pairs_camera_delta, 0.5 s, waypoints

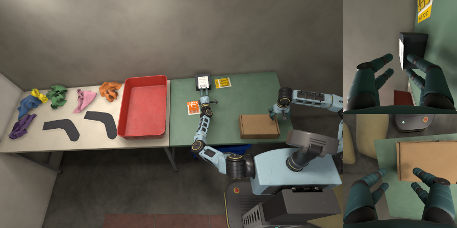R 661 11 1299, 27 50 83, -96 8 26, 52, tips 18 -34 131, 19 34 131, -19 34 131, -19 -34 131. L 246 -175 1589, 2 -82 57, 15 57 81, 28, tips 18 22 131, 19 -22 131, -19 -22 131, -19 22 131. Base. Camera 1390, -15 -50 -85

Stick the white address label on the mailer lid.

R: position x=+0 y=+0 z=+0 grip=+1 thumb thumb_x=+0 thumb_y=+0 thumb_z=+0 index index_x=+0 index_y=+0 index_z=+1 middle middle_x=+0 middle_y=+0 middle_z=+0 ring ring_x=+0 ring_y=-1 ring_z=+0 | L: position x=+1 y=-25 z=+27 rotation rx=+0.0 ry=-0.1 rz=+0.0 grip=-1 thumb thumb_x=+0 thumb_y=+0 thumb_z=+0 index index_x=+0 index_y=+0 index_z=+0 middle middle_x=+0 middle_y=-1 middle_z=+0 ring ring_x=+0 ring_y=+0 ring_z=+0 | base forward=+0 left=+0 turn_left=+0.0
